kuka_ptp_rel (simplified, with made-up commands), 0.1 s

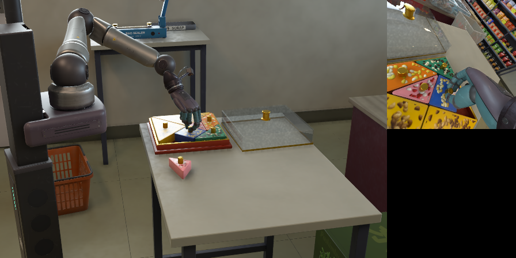R joints -66 76 -72 116 60 37 40, 470 -21 62, -1 2 -100, 32 -95 -3, 9, tips 16 37 124, 22 62 123, 4 60 121, -10 40 66, -21 39 60. Torso joints 752. Base. Camera -332 -1574 792, 43 82 -39, 88 -47 0

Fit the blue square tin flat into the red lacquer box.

GRIP(0.0)
SET_thumb({thumb_x -0.8, thumb_y -8.9, thumb_z 2.0})
SET_index({index_x -0.1, index_y 4.0, index_z 0.8})
SET_middle({middle_x 1.1, middle_y 4.5, middle_z 1.1})
